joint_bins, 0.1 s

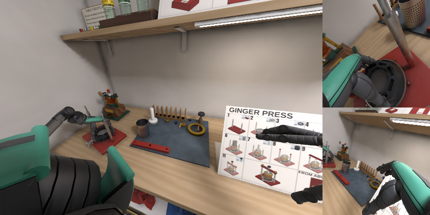R joints 69 65 -59 132 106 -30 0, 375 1 272, -4 64 -77, 49 68 54, 96, tips 15 -12 123, 21 106 124, 4 106 125, -13 107 122, -28 104 102. L joints 130 135 -106 80 93 -67 -45, 180 726 57, 4 -3 -100, -98 -20 -3, 96, tips 14 14 122, 21 -107 124, 4 -107 125, -13 -105 121, -28 -102 104. Torso joints 275. Base. Head 46 26. Camera 106 66 505, 58 64 -49, 71 -70 -7

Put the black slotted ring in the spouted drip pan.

128 128 128 128 128 128 128 255 128 128 128 128 128 128 128 128 128 128 128 128 128 128 128 128 128 127 127 128 128 128 240 128 128 128 128 128 128 128 128 128 128 128 128 128 128 128 128 128 128 128 128 128
